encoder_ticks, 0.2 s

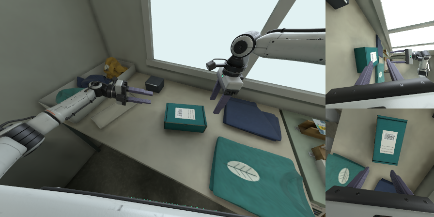R joints 109 32 -114 83 107 -79 -44, 532 -196 199, 0 0 -100, 100 -1 0, 80. L joints 47 42 -51 67 -44 66 1, 562 129 177, 14 -96 -25, 4 -25 97, 50. Torso joints 388. Base. Head 7 49. Camera 148 9 574, 66 8 -75, 12 -99 0
3283,2416,748,2990,3268,1154,1544,80,2586,2531,1469,2813,1550,2795,2055,50,388,0,0,2048,2124,2602

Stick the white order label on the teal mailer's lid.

done
